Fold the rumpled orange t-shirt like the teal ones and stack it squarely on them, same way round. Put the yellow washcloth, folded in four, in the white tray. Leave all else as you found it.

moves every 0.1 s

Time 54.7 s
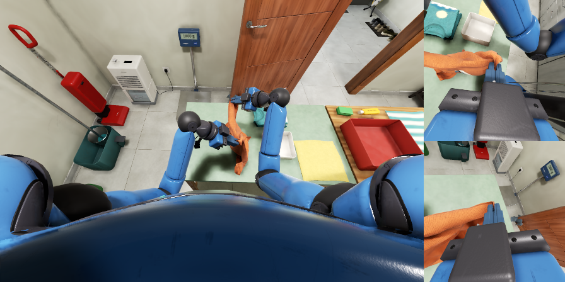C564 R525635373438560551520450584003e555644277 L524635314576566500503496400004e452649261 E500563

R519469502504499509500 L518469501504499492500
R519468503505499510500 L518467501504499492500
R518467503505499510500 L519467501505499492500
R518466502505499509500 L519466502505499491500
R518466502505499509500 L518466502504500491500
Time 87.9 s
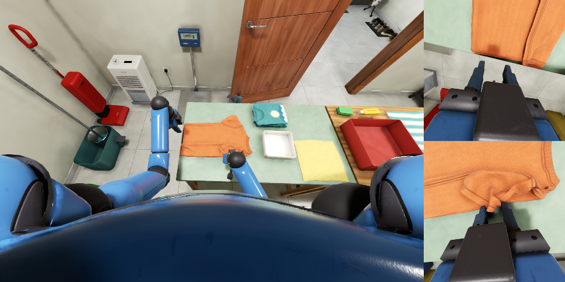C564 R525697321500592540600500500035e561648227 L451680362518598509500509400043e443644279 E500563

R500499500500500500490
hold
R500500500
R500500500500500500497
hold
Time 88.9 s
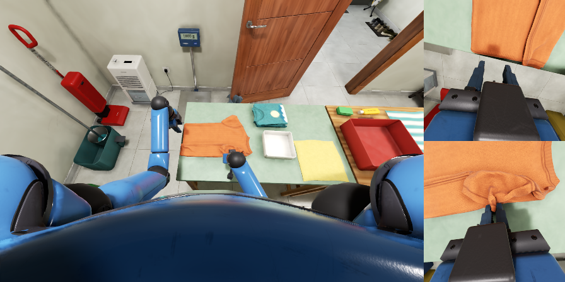C564 R525697321500592540600500500012e561648227 L451680362518598509500509400043e443644279 E500563

R500500500500500500494
R500500500500500500494
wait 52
R500497500
R501494501
R501491502499500501500
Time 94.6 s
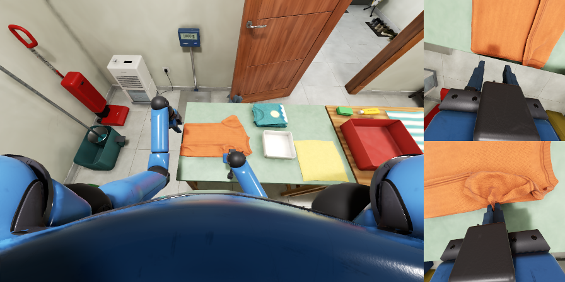C564 R525696322500592540600500500004e561648227 L451680362518598509500509400043e443644279 E500563

R501488503497500501500
R501486505497500500500
R501485507497500499500
R501486506497500500500
R501488507497500500500
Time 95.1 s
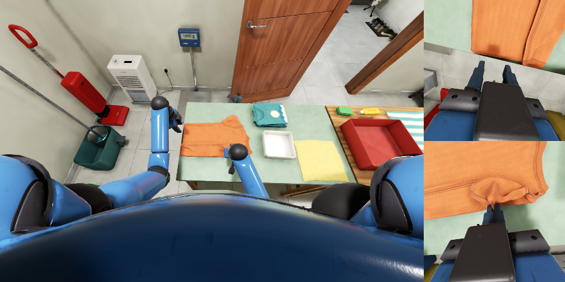C564 R525689324500594535600500500004e557650232 L451680362518598509500509400043e443644279 E500563

R502489508497501500500
R503490510496500500500
R503491513495500500500
R503492516495500500500
R503493517496500500500
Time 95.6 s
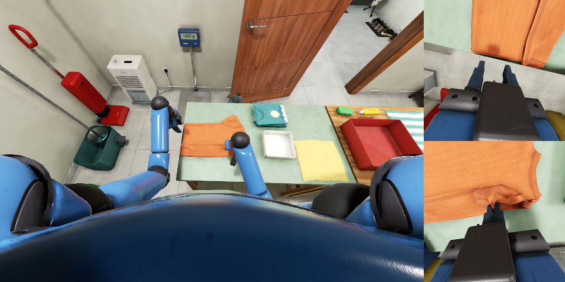C564 R527683331500596528600500499004e552650243 L451680362518598509500509400043e443644279 E500563

R503494517496500499500
R503495517495500499500
R503496516495500500500
R502500515494500500500
R502504515492500500500
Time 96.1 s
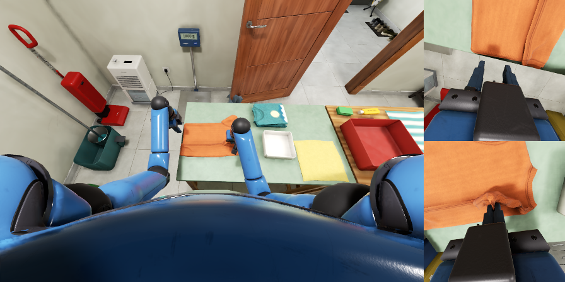C564 R528682340500598518600500499004e548650256 L451680362518598509500509400043e443644279 E500563

R502507516491500500500
R502509516491500500500
R501511516491500500500
R502513516491500500500
R502513515491500500500
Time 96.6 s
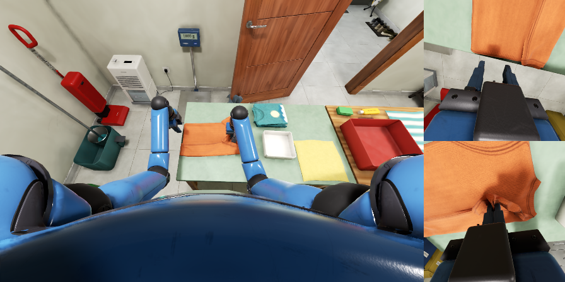C564 R530687349500600500600500499004e546646272 L451680362518598509500509400043e443644279 E500563

R501513514491500500500
R501512512493500500500
R501510510495500500500
R501507507496500500500
R501504505497500500500
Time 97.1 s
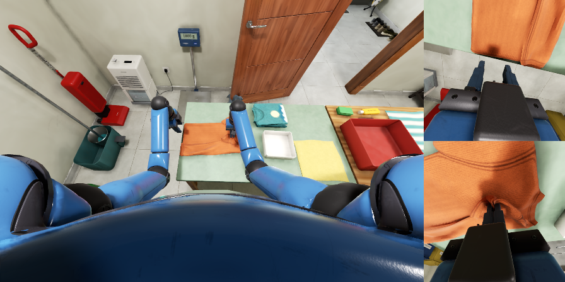C564 R530694355500599487600500499004e544641284 L451680361518598509500509400043e443644279 E500563

hold
hold
hold
hold
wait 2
R499497498501500500500
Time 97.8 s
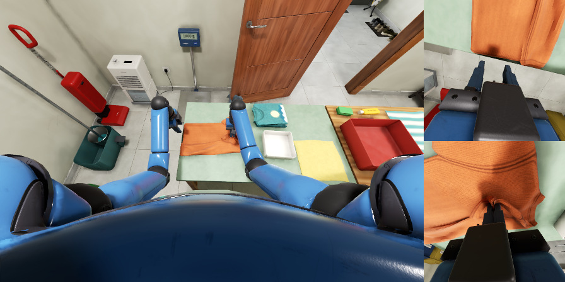C564 R530694356500599486600500499004e544640286 L451680362518598509500509400043e443644279 E500563

R499492496503500500500
R500487494504500500500
R500483491505500500500
R500480488506500500500
R500479488507500500500
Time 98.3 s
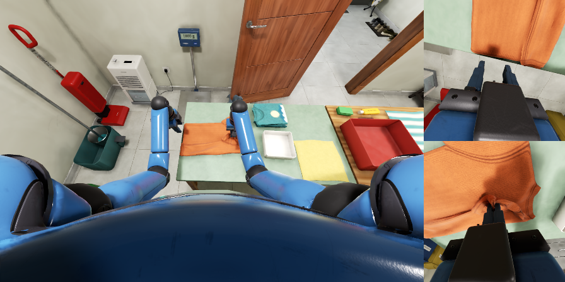C564 R530686352500600494600500500004e545644278 L451680362518598509500509400043e443644279 E500563

R500481487507500500500
R500484487507500500500
R500487485506500500500
R499489483506500500500
R499490482507500500500
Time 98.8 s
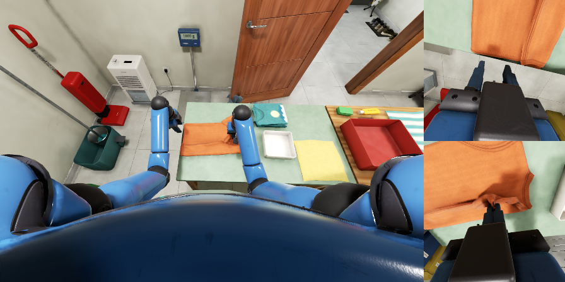C564 R530678344500600508600500499004e547648266 L451680362518598509500509400043e443644279 E500563

R500491480507500500500
R500492479506500500500
R500493479506500500500
R500494479506500500500
R500497479506500500500
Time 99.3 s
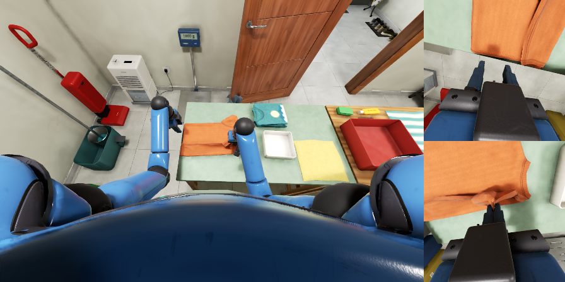C564 R530673332500598521600500499004e550650251 L451680362518598509500509400043e443644279 E500563

R499501480504500500500
R499504480502500500500
R500508479501500500500
R500511478501500500500
R499512480501500500500
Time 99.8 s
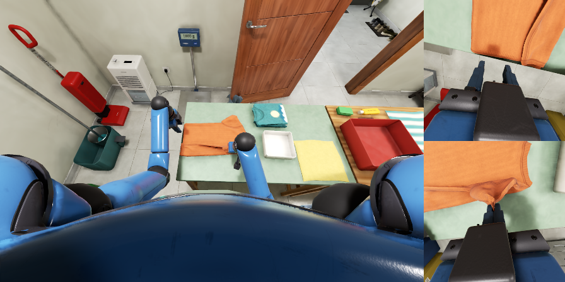C564 R529677321500597525600500499004e555650236 L451680362518598509500509400043e443644279 E500563

R500512482
R500510487501500501500
R500506492
R500503498499500500500
R500502504497500500500
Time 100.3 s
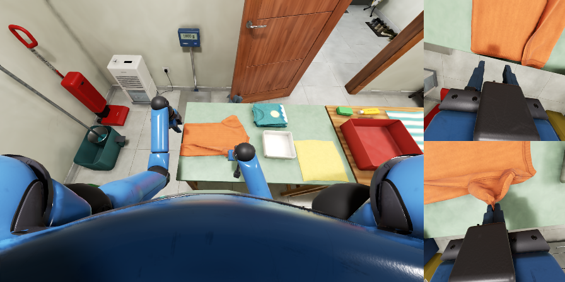C564 R529681315500596527600500499004e558649229 L451680362518598509500509400043e443644279 E500563

R500501510496500500500
R500500514497500500500
R500500516497500500500
R500500518496500500500
R500500519496500500500
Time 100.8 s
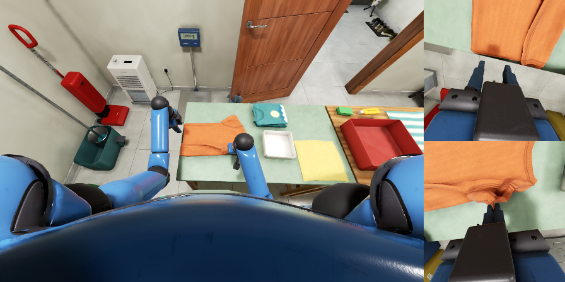C564 R529681323500598519600500499004e553650240 L451680362518598509500509400043e443644279 E500563

R500500519497500500500
R500500518497500500500
R500500517496500500500
R500502515495500500500
R500505514494500500500
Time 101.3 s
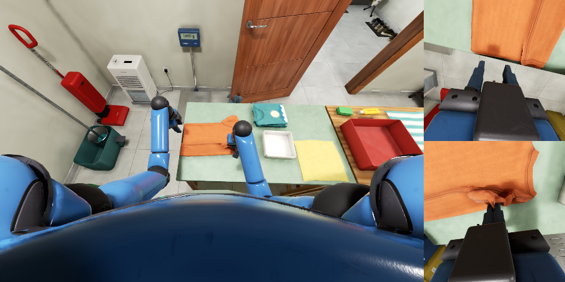C564 R529682332500599512600500499004e549650253 L451680362518598509500509400043e443644279 E500563

R500509514492500500500
R500512515492500500500
R500514514492500500500
R500515513492500500500
R501514512494500500500
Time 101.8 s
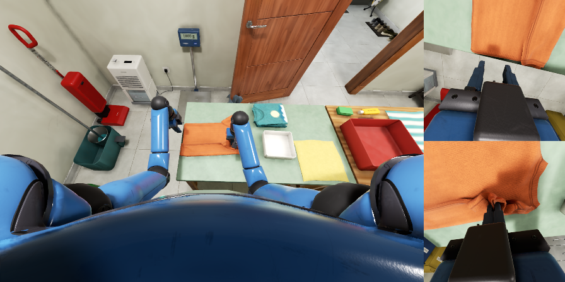C564 R529688339500600498600500499004e547648266 L451680362518598509500509400043e443644279 E500563

R501512510495500500500
R500509507496500500500
R500506504498500500500
R500502502499500500500
hold
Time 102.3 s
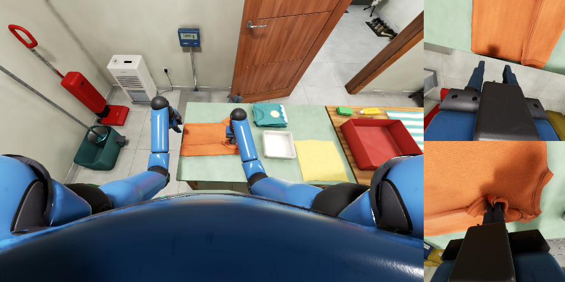C564 R530694344500599489600500499004e546646272 L451680362518598509500509400043e443644279 E500563

hold
hold
R500496499502500500500
R500490497504500500500
R500483495505500500500
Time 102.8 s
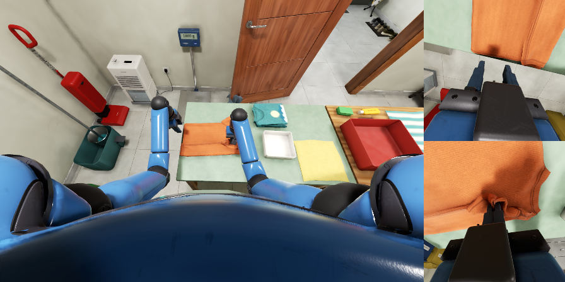C564 R530691343500600493600500499004e546646270 L451680361518598509500509400043e443644279 E500563

R499477493507500500500
R499474491509500500500
R500474491510500500500
R500478490510500500500
R500482488509500500500
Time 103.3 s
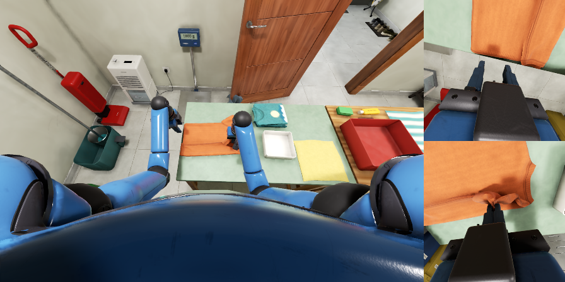C564 R529678338500599511600500499004e548649261 L451680362518598509500509400043e443644279 E500563

R500487487507500500500
R499491485505500500500
R499493482504500500500
R500493480504500500500
R500494479504500500500
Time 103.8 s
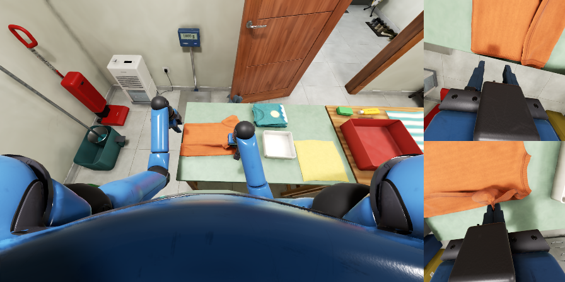C564 R529673328500598521600500499004e550650249 L451680362518598509500509400043e443644279 E500563

R499495478504500500500
R499497479504500500500
R500498480504500500500
R500501480503500500500
R499505480
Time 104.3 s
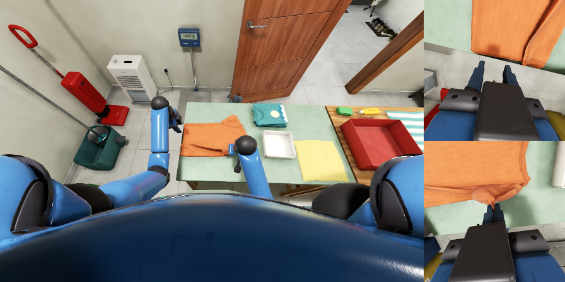C564 R529672317500596528600500499004e555650235 L451680362518598509500509400043e443644279 E500563

R499509480
R500511479
R500513480
R499515481
R499514483
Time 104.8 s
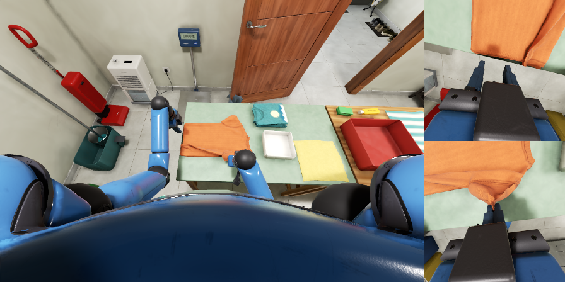C564 R528679306500596528600500499004e562647223 L451680362518598509500509400043e443644279 E500563

R499512486
R500510490
R500507493
hold
R500500499
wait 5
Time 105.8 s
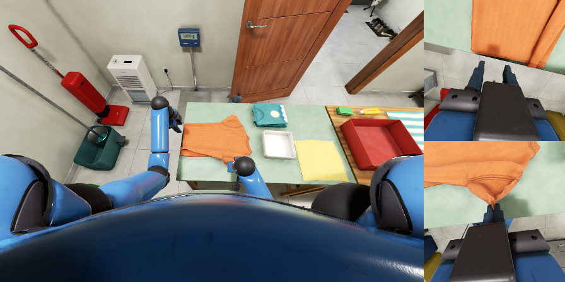C564 R528683302500596528600500499004e566646218 L451680362518598509500509400043e443644279 E500563

R500496501
R500492502501500500500
R500488503
R500484504502500500500
R500482505503500500500
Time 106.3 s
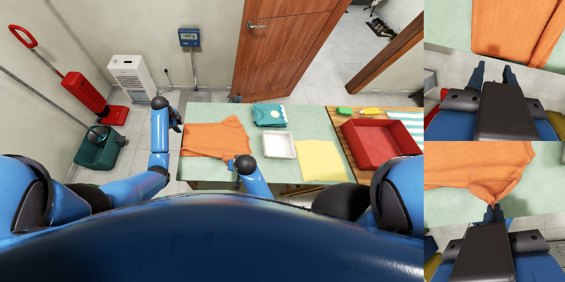C564 R528678303500596529600500499004e565646220 L451680362518598509500509400043e443644279 E500563

R500483505503500500500
R500487504503500500500
R500491503
R500497500
R500504498
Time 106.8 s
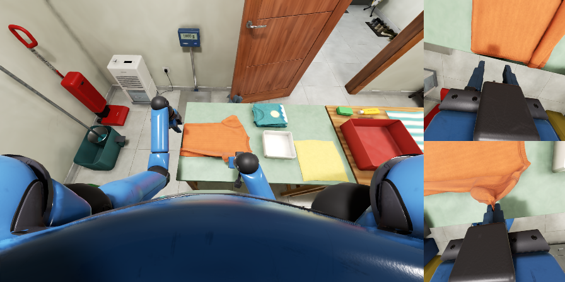C564 R528672305500594533600501499004e565647221 L451680362518598509500509400043e443644279 E500563

R500509496499500499500
R500511495
R500509495498500500500
R500506497
R500502501
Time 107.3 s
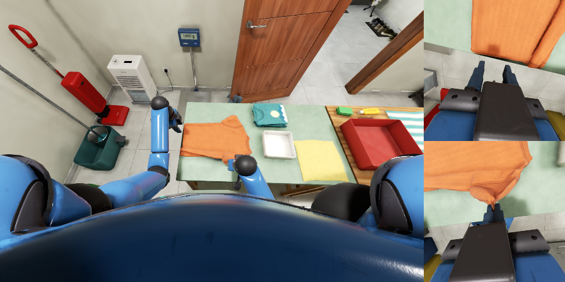C564 R528676303501595531600500499004e566646220 L451680362518598509500509400043e443644279 E500563

R500499504499500500500
R500495510
R500493514499500500500
R500492518499500500500
R501492520499500500500
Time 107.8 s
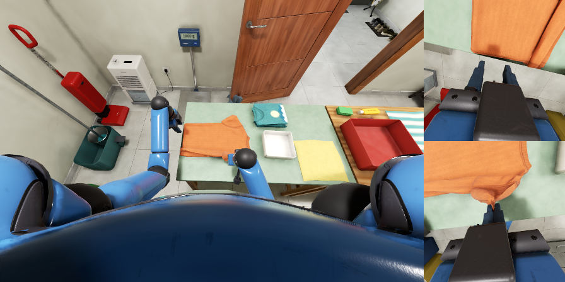C564 R528674308500596529600500499004e561648226 L451680362518598509500509400043e443644279 E500563

R501493522499500500500
R500493523499500500500
R500495523
R501497523499500500500
R501501523496500500500
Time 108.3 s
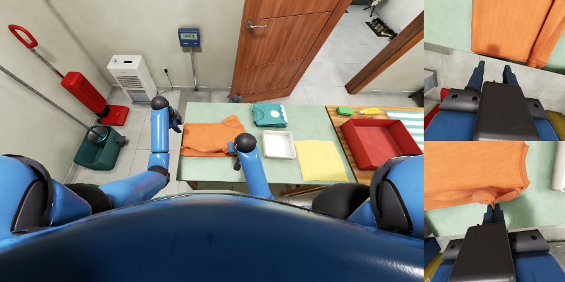C564 R528671320500596528600500499004e554650239 L451680362518598509500509400043e443644279 E500563

R501505523493500500500
R501509524491500500500
R501512524491500500500
R500513522491500500500
R501514519491500500500
